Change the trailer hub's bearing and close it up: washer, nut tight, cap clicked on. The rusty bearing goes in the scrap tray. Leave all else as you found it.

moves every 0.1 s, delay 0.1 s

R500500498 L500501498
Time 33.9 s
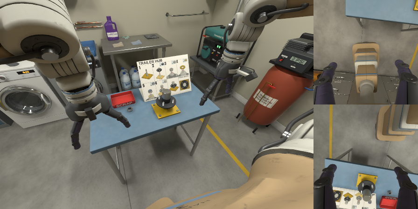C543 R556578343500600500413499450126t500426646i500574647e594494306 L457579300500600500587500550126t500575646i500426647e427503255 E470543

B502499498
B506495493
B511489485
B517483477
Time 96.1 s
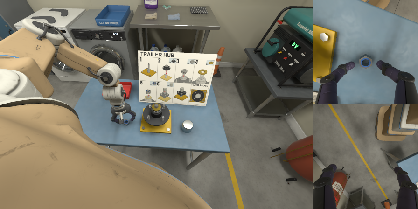C554 R627574225499600500419499558126t500426646i500574647e609490174 L454651329500600500404500472047t500532646i500468647e413547339 E536554

L500507499t500500501i500501500
Lt500496499i500507499
Lt500501500i500499500
hold
Lt500495501i500505501
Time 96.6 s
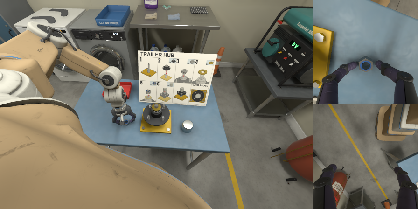C554 R627574225500600500419499558126t500426646i500574647e609490174 L454653329500600500404500472042t500530646i500472646e414549339 E536554

Lt500488500i500511500
L499502500t500491500i500507500
Lt500493498i500511497
L499501499t500485494i500523491
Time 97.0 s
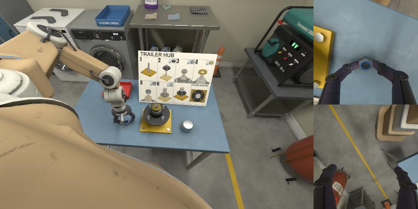C554 R627574225499600500419499558126t500426646i500574647e609490174 L454653329500600500404500472027t500522646i500478646e414549339 E536554

L500499499t500476489i500535482
L500497499t500475488i500536481
L500494500t500474488i500536481
L499488499
L501471499500499500500t500475489
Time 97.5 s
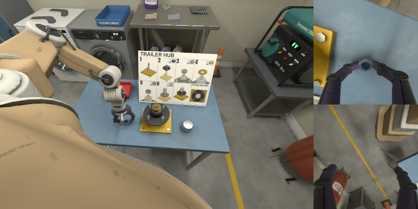C554 R627574225499600500419499558126t500426646i500574647e609490174 L454652329500600500404500471023t500520645i500480646e413548339 E536554

L505453500500498500500
L511443501500496500500e500469503
L518442501500495501500
L528443502500494501500e526462509
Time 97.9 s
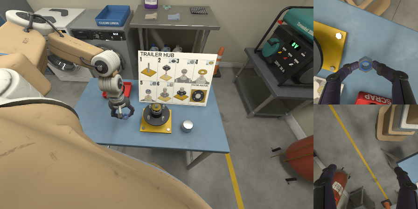C554 R627574225500600500419500558126t500426646i500574647e609490174 L457634329501600500405501469023t500520645i500480646e411539338 E536554

L537449503499493501500e537456509
L546458504499492501500e549456507
L551468504500492501500
L551480504500492500500
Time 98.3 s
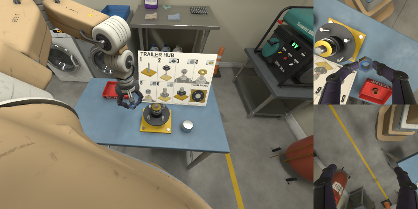C554 R627574225500600500419500558126t500426646i500574647e609490174 L472613331500600500409500459023t500520645i500480646e425522342 E536554

L546492503500492500500
L539502502500493500500
L529508502500495499500
L517511501500496499500
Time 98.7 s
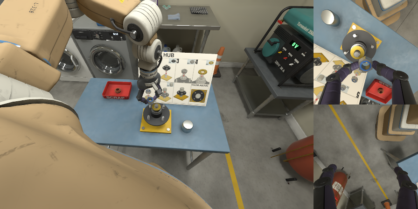C554 R626574225500600500419500558126t500426646i500574647e609490174 L492608333499600500414499449023t500520645i500480646e444518343 E536554

L507510500500497499500
L502506500
hold
hold
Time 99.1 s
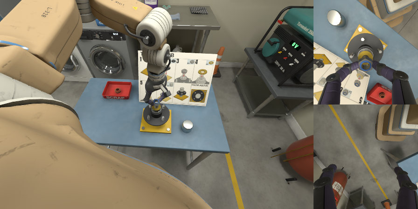C554 R626574225500600500419499558126t500426646i500574647e609490174 L497611333500600500416500446023t500520645i500480646e449520343 E536554

L499501499
L499502499
L499505499
L498508500
L498508500
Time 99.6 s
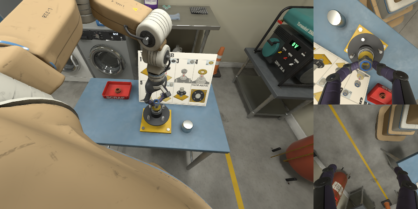C554 R626574225499600500419499558126t500426646i500574647e609490174 L497612333500600500416500446023t500520645i500480646e449521343 E536554

L499508499
L499509499
L499508499
L500505500501504500500
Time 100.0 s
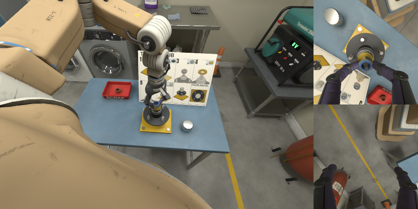C554 R626574225499600500419499558126t500426646i500574647e609490174 L496616333500600500416500446023t500520645i500480646e450523343 E536554

L499503499500511500500e503498499
L499502499500529500500
L499502499500547500500
L499502499500556500500e503494498
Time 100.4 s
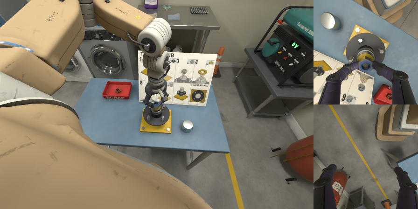C554 R626574225499600500419499558126t500426646i500574647e609490174 L497616333500600500407500464023t500520645i500480646e450523343 E536554

L499502499500559500500
L499502499500560500500
L499502499500560500500e504494498
L499502499500558500500
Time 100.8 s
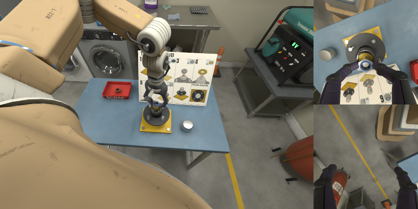C554 R627574225499600500419499558126t500426646i500574647e609490174 L497616333500600500411500545023t500520645i500480645e451520343 E536554

L499502499500554500500
L499502499500535500500
L499502499500514500500
hold
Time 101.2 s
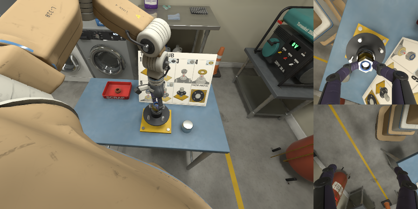C554 R626574225499600500419499558126t500426646i500574647e609490174 L497617333501600500461500592023t500520645i500480646e451519342 E536554

hold
L500501496t500481492i500529487
L503500493t500493498i500510497
L511500490t500501500i500499500
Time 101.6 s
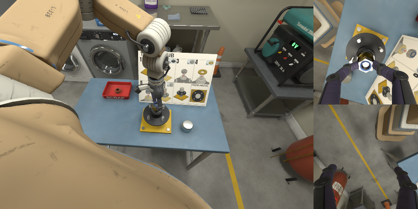C554 R626574225499600500419499558126t500426646i500574647e609490174 L497616333500600500464500593023t500520645i500480646e452518342 E536554

L519499488t500501499i500495500
L521500484t500500499i500492501e522496494
L516501480t500501499i500488501e520497494
L504501477t500501499e513500496
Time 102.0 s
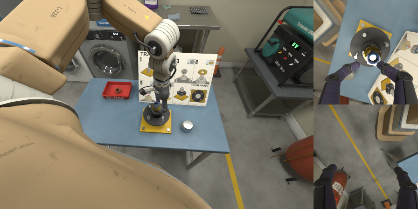C554 R626574224500600500419500558126t500426646i500574647e609490174 L503616329501600500464500593037t500531647i500478646e458518340 E536554

L495501477
L485501481t500501499i500497500
L477501489
L476501500
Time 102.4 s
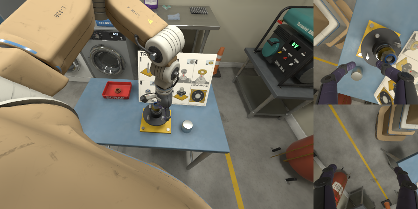C554 R626574225499600500419499558126t500426646i500574647e609490174 L503616321501600500465500594044t500530645i500469646e461517340 E536554

L479502509t500505501
L486502517t500506502
L494502521t500508502
L505501521t500508502
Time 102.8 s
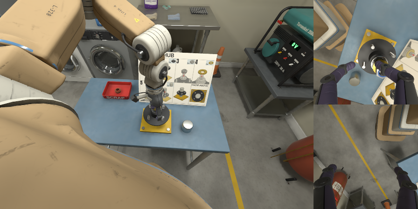C554 R627574225499600500419499558126t500426646i500574647e609490174 L495616323500600500464500593043t500529645i500469646e453518342 E536554

L513501516t500506501
L518500508
L519500500t500499500
L517501492t500497500
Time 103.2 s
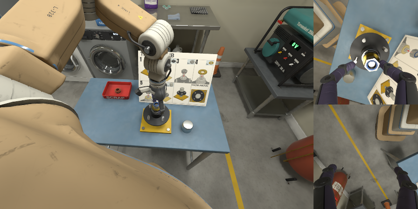C554 R627574225499600500419500558126t500426646i500574647e609490174 L499616330500600500464501593053t500538647i500469646e454518341 E536554

L513501485t500495499
L505501479t500493499
L496501477500500500500t500492499e507497497
L484501481t500493499
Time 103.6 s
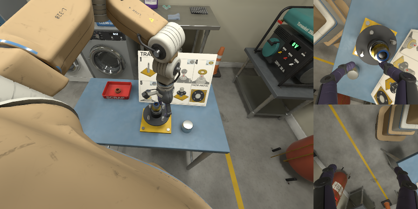C554 R626574225499600500419499558126t500426646i500574647e609490174 L505616325501600500464500593052t500537646i500469646e461519340 E536554

L476501488t500497500
L476501500t500501500
L479502510t500503501
L487501517t500503501
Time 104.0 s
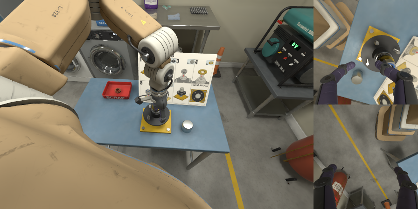C554 R626574225499600500419499558126t500426646i500574647e609490174 L498616321500600500464500593044t500529645i500469646e457518341 E536554

L494501520t500506501
L505501520t500509501
L514501517t500509501
L520501509t500504501
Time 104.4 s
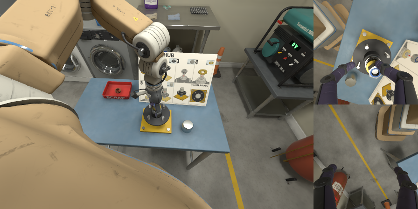C554 R627574225500600500419499558126t500426646i500574647e609490174 L495616328500600500464500593047t500532646i500469646e452518342 E536554

L520501500
L518500491t500498500
L513500485t500496499
L505501480t500495499
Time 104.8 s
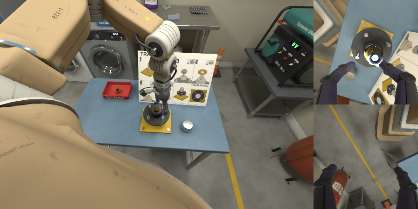C554 R626574225500600500419500558126t500426646i500574647e609490174 L503616329500600500464500593053t500538647i500469646e458519341 E536554

L496501477t500493499e507497497
L485501480t500492499
L476502488t500496500
L476502501
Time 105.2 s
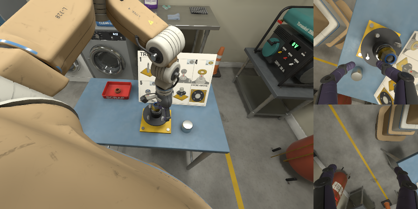C554 R626574225499600500419499558126t500426646i500574647e608490174 L502616321500600500465500594045t500530645i500469646e461518340 E536554

L478502510t500502501
L486501516t500503500
L495501520t500506501
L505501521t500508501
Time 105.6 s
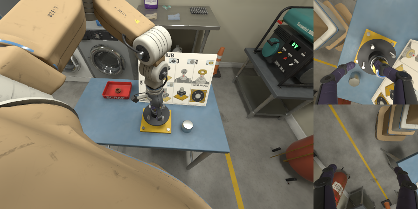C554 R627574225499600500419499558126t500426646i500574647e609490174 L495617323500600500464500593041t500526645i500469646e453519342 E536554

L514501517t500509501
L520501509
L520500500
L518500491t500498500
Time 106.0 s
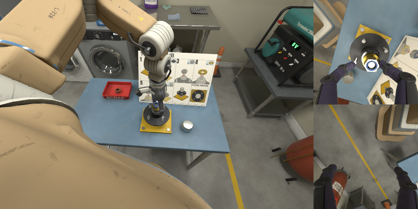C554 R627574225499600500419500558126t500426646i500574647e609490174 L499617330500600500464500593052t500537646i500469646e455519342 E536554

L513501484t500496500
L505501480t500495500
L496501478t500493500e506497497
L485501480t500493499
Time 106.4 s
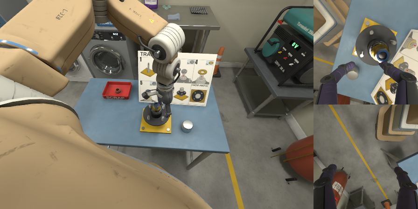C554 R626574225499600500419499558126t500426646i500574647e609490174 L505617325501600500464500593053t500538647i500469646e461519340 E536554

L476502488t500496499
L475502500
L479502510t500503501
L487501517t500504501
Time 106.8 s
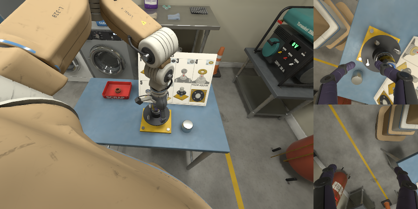C554 R626574225499600500419499558126t500426646i500574647e609490174 L498617321500600500465500593043t500528645i500469646e457518341 E536554

L495501520t500506501
L505501520t500509502
L512500518t500509502
L509500515t500504501
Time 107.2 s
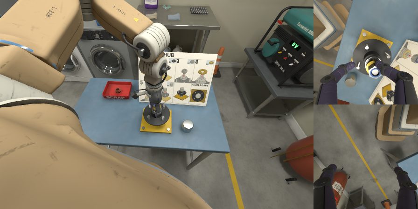C554 R627573225500600500419499558126t500426646i500574647e609490174 L495617328500600500464500593047t500532646i500469646e452519342 E536554

L501501513
L496501508t500498499
Lt500497499
hold
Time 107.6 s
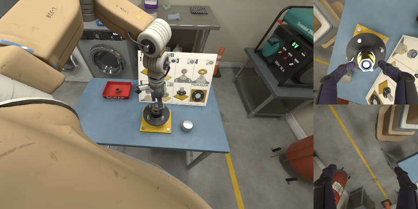C554 R626574225499600500419499558126t500426646i500574647e609490174 L497617333500600500464500593050t500536647i500469646e451519342 E536554

hold
L499501499500483500500t500497500i500504500
L499501499500465500500t500488497i500517496e502503500
L499501499500457500500t500495499i500507499
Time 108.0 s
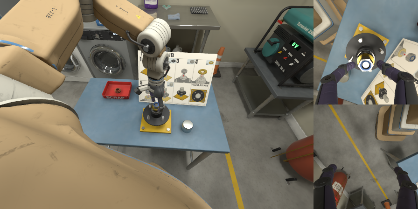C554 R626574225499600500419499558126t500426646i500574647e609490174 L496617333500600500450500586044t500531646i500471646e451520342 E536554

L499501499500460500500t500502501i500496501
L499501500500474500500i500491502
Lt500503501
Li500498501
